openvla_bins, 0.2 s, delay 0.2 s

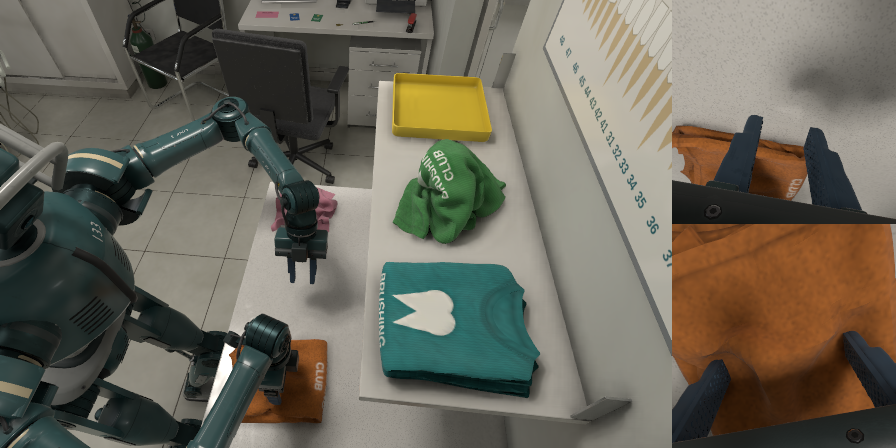R -119 323 859, -1 63 78, 8 -78 62, 90. L -77 122 929, -3 85 53, 100 6 -4, 34. Base. Camera 1813, 0 -62 -78

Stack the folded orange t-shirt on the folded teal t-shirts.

129 122 119 127 121 115 199 130 133 125 128 128 128 80 128 128 128
